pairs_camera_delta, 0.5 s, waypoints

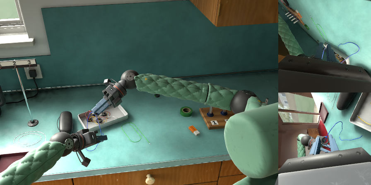R -185 82 1210, -71 67 -22, 13 43 89, 28. L -152 192 1167, 59 4 81, -76 36 54, 14. Camera 889, -2 -83 -56

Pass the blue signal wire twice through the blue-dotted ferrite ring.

R: position x=+0 y=+0 z=+0 rotation rx=-0.1 ry=+0.0 rz=+0.0 grip=-28 | L: position x=-19 y=-9 z=-15 rotation rx=-0.7 ry=+2.1 rz=-1.0 grip=+11
